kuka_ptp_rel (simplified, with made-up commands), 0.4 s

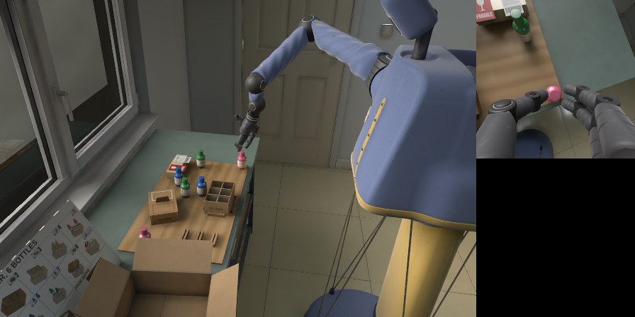R joints 106 61 -127 124 -68 -26 -100, 646 -439 142, 28 -19 -94, -37 -93 8, 25, tips 0 -25 177, 15 23 178, -15 23 179. Torso joints 738. Base. Camera 396 1185 1060, 14 -84 -52, -99 -17 1

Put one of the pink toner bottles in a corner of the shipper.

PTP_REL {A1 -6.32, A2 0.43, A3 2.95, A4 -1.68, A5 2.16, A6 -3.56, A7 -2.85}
GRIP(31.7)
SET_torso({t1 1.1})
